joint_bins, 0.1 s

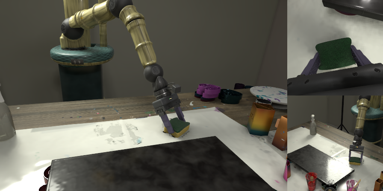R joints -44 67 -4 79 126 4 56, 589 467 20, 43 39 -82, 67 -74 1, 79. Torso joints 678. Camera 1209 246 402, -92 13 -38, 12 99 4

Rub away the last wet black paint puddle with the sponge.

129 130 132 124 127 124 127 182 128
